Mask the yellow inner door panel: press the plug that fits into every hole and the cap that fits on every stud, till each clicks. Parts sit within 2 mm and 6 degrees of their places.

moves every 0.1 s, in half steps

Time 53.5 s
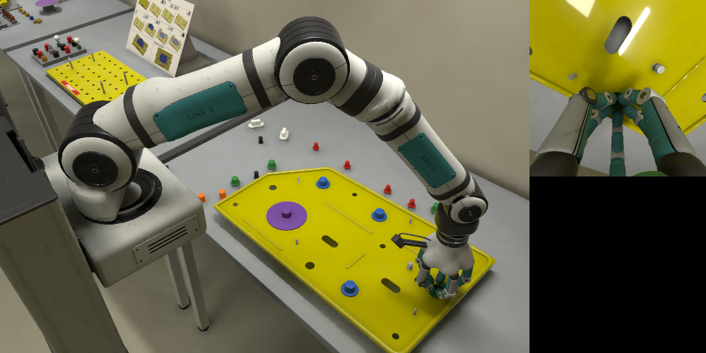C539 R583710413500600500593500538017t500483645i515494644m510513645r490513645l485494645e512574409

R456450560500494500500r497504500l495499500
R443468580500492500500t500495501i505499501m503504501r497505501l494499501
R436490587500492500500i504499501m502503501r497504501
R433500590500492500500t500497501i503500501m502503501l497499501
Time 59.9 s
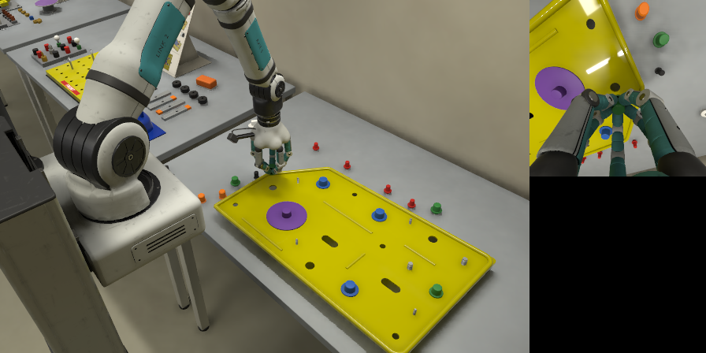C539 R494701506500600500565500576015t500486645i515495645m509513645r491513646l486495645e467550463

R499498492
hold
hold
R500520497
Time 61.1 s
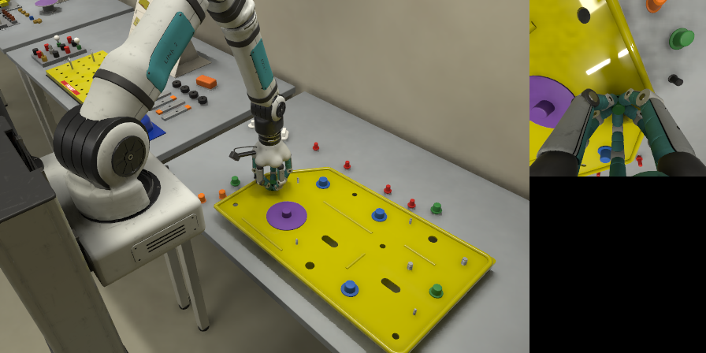C539 R494715505500600500565500576014t500486646i515495645m509513645r491512645l486495645e470559469

R500518497
Rr513482486l521507486
hold
hold
R500508497t500508496i489504494m493491494r507491494l511504494
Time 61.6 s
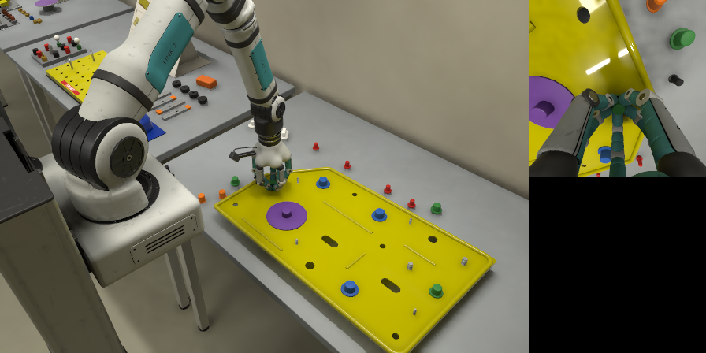C539 R494715505500600500565500576014t500486646i515495645m509513645r491512645l486495645e471560469

R500500497t500501500i499500500m500499500r500499500l501500500
R500496497t500499500i501500500m500501500r500501500l499500500
R500492497t500501500i499500500m500499500r500499500l501500500
R500478497t500501499i499500499m500499499r501499499l501500499
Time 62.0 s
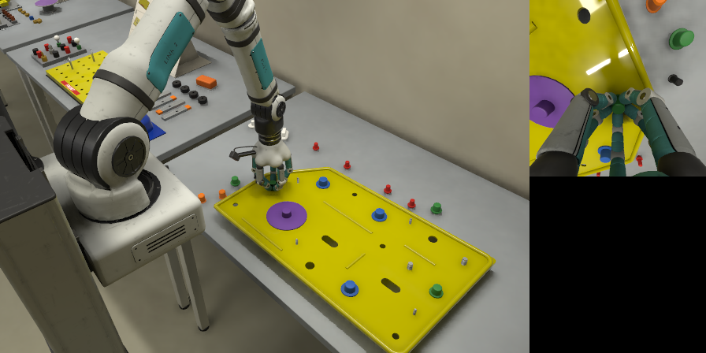C539 R494714505500600500565500576018t500484647i517494646m510514646r490514646l484495646e470559469

R494460501t500501499i500500499m500500499r500500499l501500499
R469450515500496500500t500496499i503499499m502503499r498503499l497499499
R441456533500490500500t500493500i506498500m503505500r497505500l493498500
R421478546500488500500t500493501i506498501m503504501r497505501l493498501
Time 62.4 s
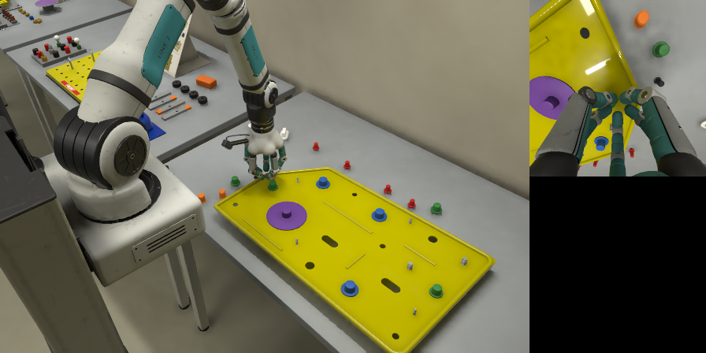C539 R488705509500600500562500578023t500481646i518494645m512516645r489516645l483494645e464552467

R415502551500488500500
R419516549500488500500m501502501r498502501
R428518544502490501500t500499500i501500501l498500501
R446512530502494501500
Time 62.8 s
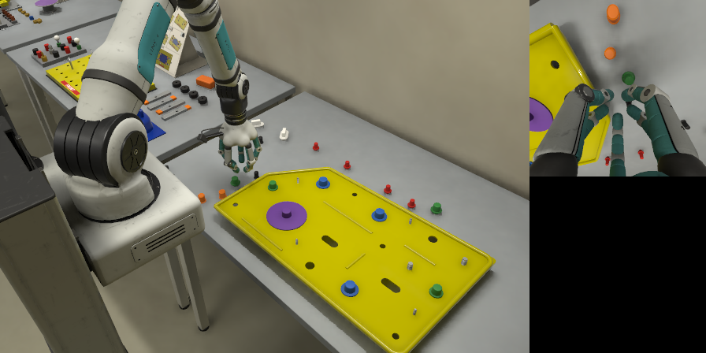C539 R470708520501600500555500583030t500477647i522493646m514519646r486519646l478493646e454555474

R465506517502496501500
R484502505
hold
hold
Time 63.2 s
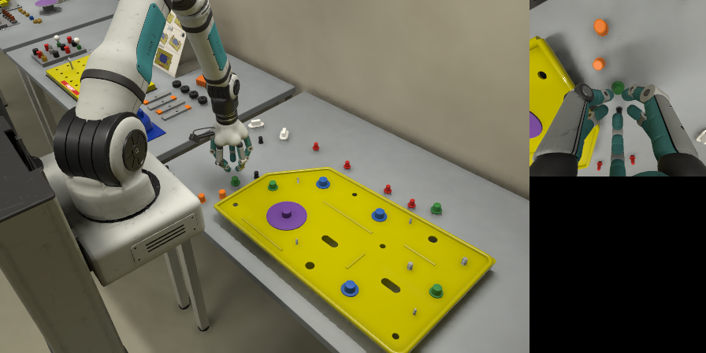C539 R466709523500600500554500584031t500476646i523493647m514519646r486519646l477493647e451556476

R501516498
R500536497
R500552497
R500556497t500501500i498501500m500500501r501499500l502501500
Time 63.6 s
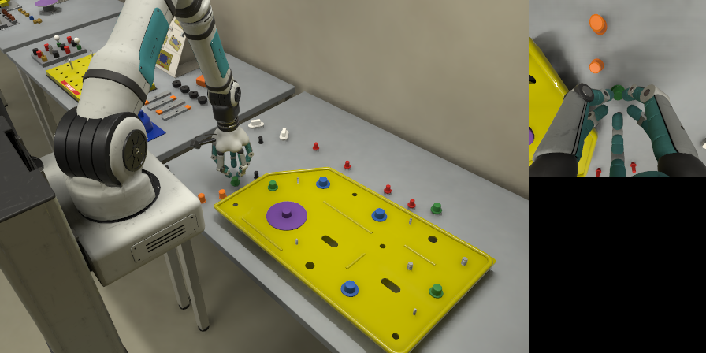C539 R466716523500600500554500584031t500476646i523493647m514519646r486519646l477493647e452562479

R500546497t500505500i495502500m498497501r503497500l505502500
R500530497
R500512497t500505500i495502500m497495500r503496500l506501500
Rt500505500i495501500m497495500r503496500l505501500
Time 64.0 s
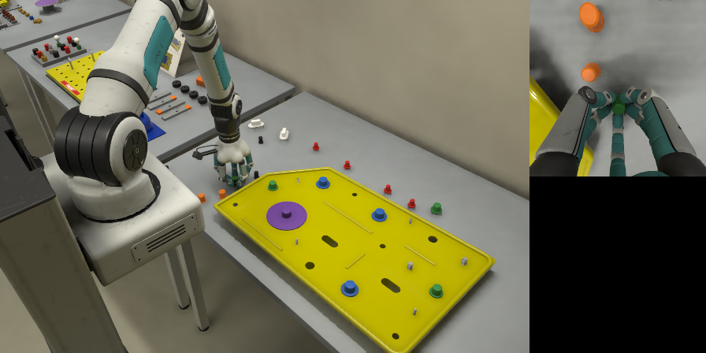C539 R466724523500600500554500584023t500481646i518494647m512516647r489516646l482494647e453568482

Rm497496500r503496500
Rt500504498i493502496m496494496r503495497l507502496
R500496497t500508494i486504491m492489491r508489492l514505491
R500478497t500511493i484505489m490487489r509487490l517506489
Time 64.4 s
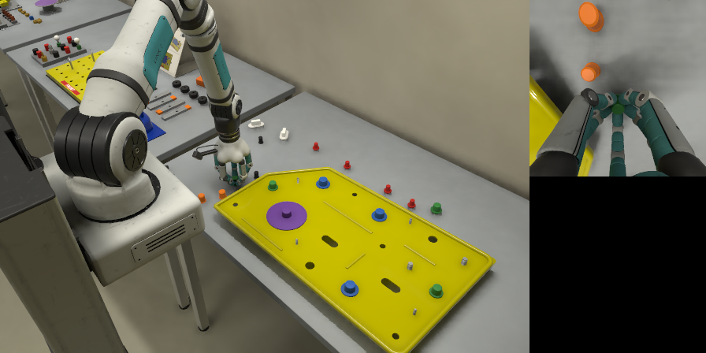C539 R466723523500600500554500584016t500484646i515495646m510513646r490513646l485495646e453568482

R500452497i483506489m490486490r510487490l517506489
R504424491500502500500t500513492i479507486m488483487r512484487l521507485
R511408478500504500500t500514492r512483487l522508485
R526418452500506500500
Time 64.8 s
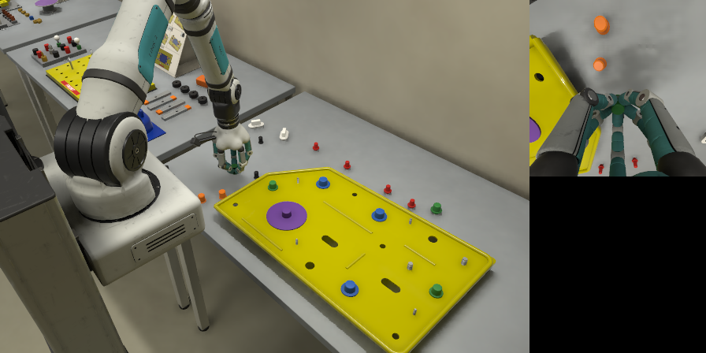C539 R466711522500600500555499584015t500485645i515495646m509513645r491513645l485495646e452556475

R540440425499508502500
R549468410499510502500i479506486m488483487
R552488402498510499500
R554498400498510499500
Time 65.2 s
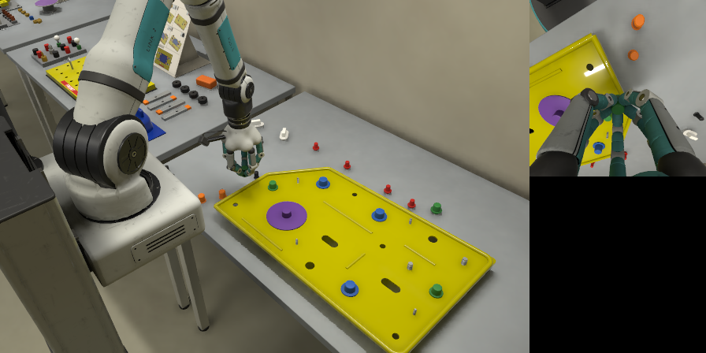C539 R475701506500600500560500580015t500485645i515496645m509513645r491513645l485495646e458546464

R552498402500512500500
R554498400500512500500
R554500400498512499500
R554500400498512499500
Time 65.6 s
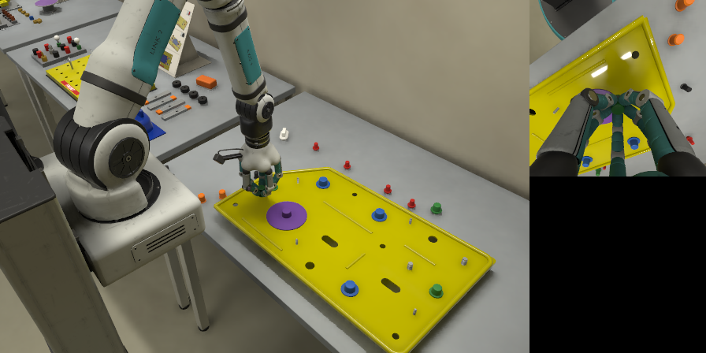C539 R489701482500600501567500574015t500485645i514495645m509513645r491513645l485495646e467542454

R554500400498512499500
R554500400498512499500
R554498403500512500500
R555498402500512500500
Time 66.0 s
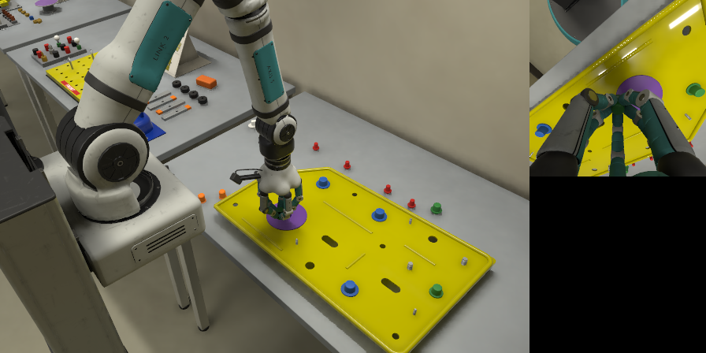C539 R499701463500600500573500568015t500485645i514495645m509513645r491513645l485495646e477541442

R555500402498510499500
R551500404498508499500
R548500411498508499500
R539500430498506499500
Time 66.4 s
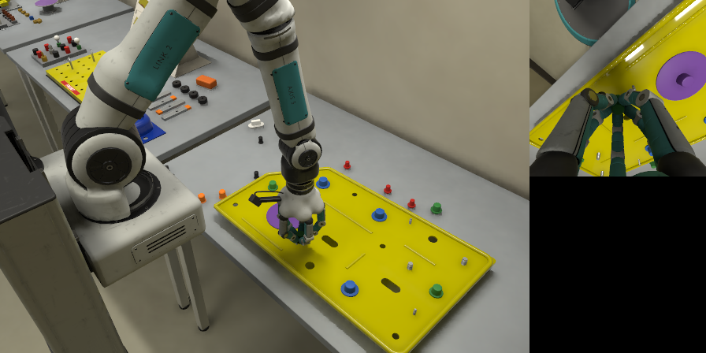C539 R511701440499600501578500562015t500485645i514495645m509513645r491513645l485495646e485541429

R527500450
R515498473r513483487l522507485
hold
hold
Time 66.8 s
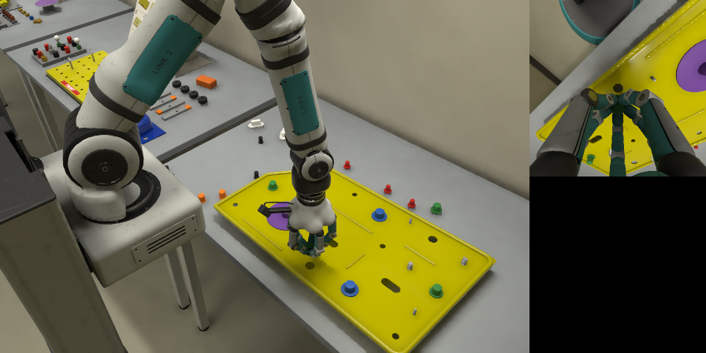C539 R515701434500600500579500561015t500485645i515495645m509513645r491513645l485495646e487541424

hold
hold
hold
R498500499
hold
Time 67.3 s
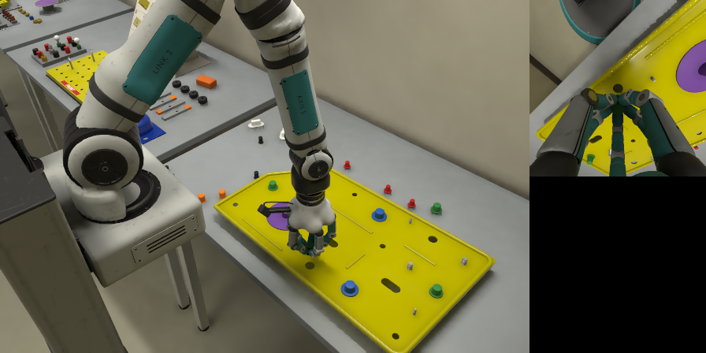C539 R515701434500600500579500561015t500485645i515495645m509513645r491513645l485495646e487541424

hold
hold
R498520499
R498542499
R500546500
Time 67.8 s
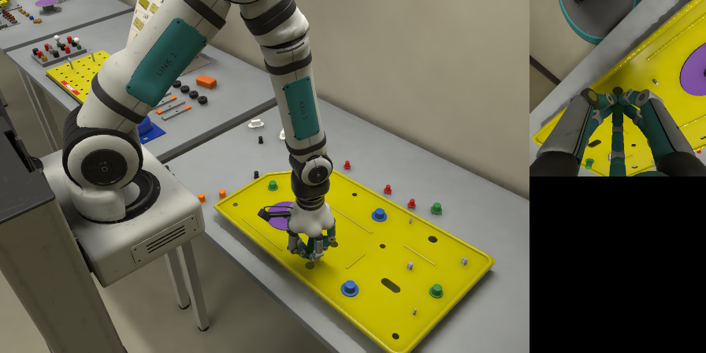C539 R515706434500600500579500561014t500485645i515495645m509513645r491513645l485495646e490545426

R500538500
R497528498
R497520498
R500516497
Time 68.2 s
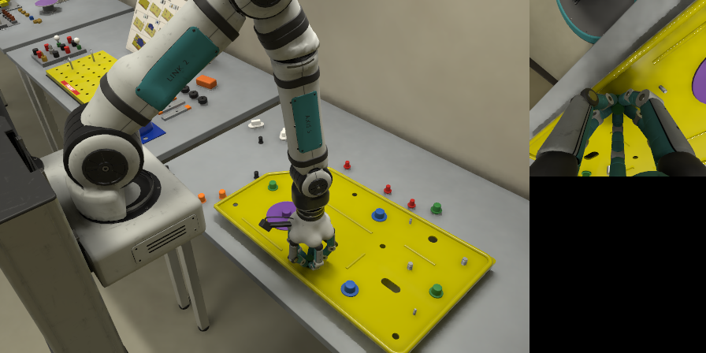C539 R515712434500600500579500561014t500485645i515495645m509513645r491513645l485495646e495551427

R498516499t500514491i479505487m489483488r513483486l523508484
R498518499
R498520499i479507486m487482486l522508485
R497520500
